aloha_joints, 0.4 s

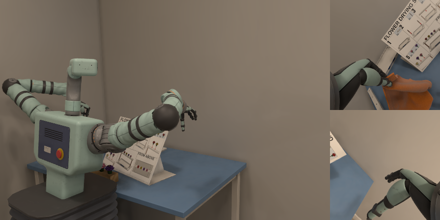R joints 65 117 -39 134 93 -55 67, 450 -319 335, 32 0 -95, 94 11 32, 81, tips 13 -10 103, 18 89 104, 3 90 105. L joints 59 128 -48 128 122 -54 30, 387 389 268, -6 5 -100, -98 19 6, 0, tips 13 -34 106, 14 -47 107, 5 -38 52. Torso joints 221. Base. Camera -814 -1287 746, 73 64 -21, 66 -75 -2
[1.025, 2.234, -0.830, 2.238, 2.136, -0.951, 0.532, 0.00, 0.013, -0.034, 0.106, 0.014, -0.047, 0.107, 0.005, -0.038, 0.052, 1.138, 2.047, -0.672, 2.339, 1.617, -0.964, 1.167, 1.00, 0.013, -0.010, 0.103, 0.018, 0.089, 0.104, 0.003, 0.090, 0.105, 0.221, 0.000, 0.000, 0.000]

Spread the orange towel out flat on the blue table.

[1.165, 2.373, -0.782, 2.140, 2.345, -0.973, 0.450, 0.00, 0.015, -0.061, 0.095, 0.018, -0.020, 0.094, 0.005, -0.038, 0.052, 1.138, 2.046, -0.671, 2.339, 1.618, -0.965, 1.167, 1.00, 0.013, -0.010, 0.103, 0.018, 0.089, 0.104, 0.003, 0.090, 0.105, 0.221, 0.000, 0.000, 0.000]
